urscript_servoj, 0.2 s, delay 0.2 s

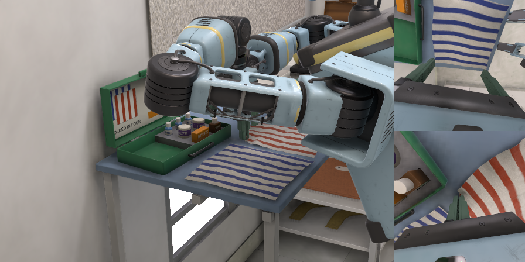R joints 114 28 -97 104 -93 84 -80, 466 -97 17, -1 -2 -100, -40 -91 2, 2. L joints 127 39 -84 125 106 -95 -6, 370 130 167, 0 -1 -100, -100 7 0, 110. Torso joints 422. Base. Camera -302 1310 668, 51 -78 -37, -84 -54 -4
servoj([1.9816, 0.4919, -1.6920, 1.8187, -1.6234, 1.4644, -1.3950]) # right
rq_move(251) # right
servoj([2.2195, 0.6727, -1.4667, 2.1867, 1.8453, -1.6561, -0.1089]) # left
rq_move(0) # left
set_torso([0.422])
set_base([0.000, 0.000, 0.0000])

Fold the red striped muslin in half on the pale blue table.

servoj([1.9851, 0.4537, -1.6827, 1.7657, -1.6122, 1.4722, -1.4099]) # right
rq_move(255) # right
set_base([0.000, 0.000, -0.0001])
